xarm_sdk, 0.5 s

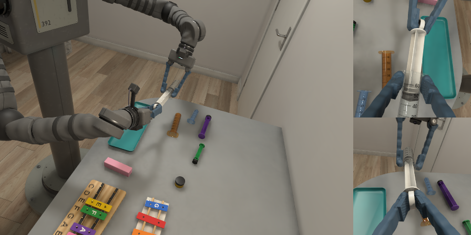R 551 17 136, 3 94 -35, 93 11 35, 8. L 536 133 146, 1 -49 -87, -99 -11 5, 31. Camera 879 -593 688, -28 72 -64, 86 49 17
right.set_servo_cartesian([551.0, 16.6, 135.7, 134.8, -60.2, 137.7])
right.set_gripper_position(52)
left.set_servo_cartesian([535.8, 133.2, 146.3, 176.8, -29.3, -82.0])
left.set_gripper_position(211)

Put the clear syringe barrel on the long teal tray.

right.set_servo_cartesian([544.6, 43.9, 136.1, 133.8, -60.8, 139.5])
right.set_gripper_position(3)
left.set_servo_cartesian([534.4, 118.9, 146.0, 176.8, -30.5, -82.9])
left.set_gripper_position(182)
